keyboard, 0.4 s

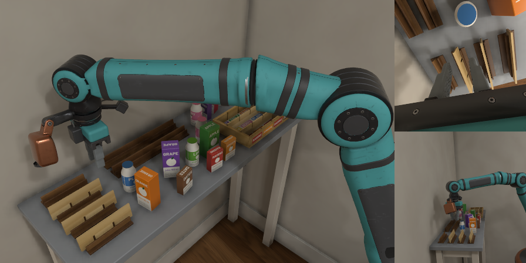R -251 559 664, 0 100 1, 64 0 -77, 30. Camera 685, 0 58 81, 100 0 0

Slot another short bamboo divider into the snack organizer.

> a31 f39 s24 q5
